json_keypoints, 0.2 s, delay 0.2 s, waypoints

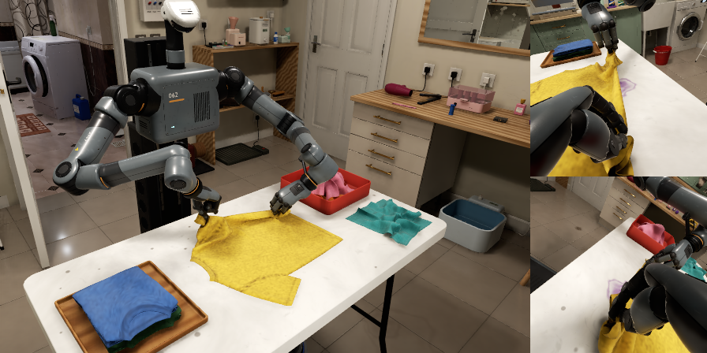R 414 -157 76, -12 0 -99, 0 100 0, 0, tips 9 51 118, 23 42 118, 6 46 64, -14 43 56. L 482 106 36, -47 0 -88, 0 100 0, 0, tips 17 -42 121, 24 -56 123, 6 -57 123, -14 -43 56. Base. Camera 1312 -777 735, -64 63 -43, 69 72 4
{"right": {"points": [428.2, -157.1, 195.3, 414.2, -167.3, 76.1, 414.2, -147.3, 76.1], "thumb": [8.8, 51.3, 117.9], "index": [23.1, 41.7, 117.9], "middle": [5.6, 45.9, 63.6], "ring": [-13.6, 42.8, 56.5]}, "left": {"points": [538.4, 105.8, 142.2, 482.0, 115.5, 36.3, 481.9, 95.5, 36.4], "thumb": [17.5, -42.2, 121.1], "index": [24.4, -56.3, 123.4], "middle": [5.6, -56.7, 123.4], "ring": [-13.5, -42.6, 56.1]}, "base": [0.0, 0.0, 0.000]}

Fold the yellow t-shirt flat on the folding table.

{"right": {"points": [459.4, -158.5, 198.1, 447.8, -167.9, 78.6, 447.7, -147.9, 78.8], "thumb": [20.7, 72.1, 106.7], "index": [22.1, 27.7, 107.4], "middle": [5.6, 44.8, 63.5], "ring": [-13.4, 42.3, 56.7]}, "left": {"points": [540.6, 106.4, 142.1, 484.7, 116.3, 35.9, 484.6, 96.3, 35.9], "thumb": [18.5, -50.1, 118.1], "index": [24.4, -51.8, 121.8], "middle": [5.6, -52.8, 121.9], "ring": [-13.4, -42.6, 56.0]}, "base": [0.0, 0.0, -0.001]}
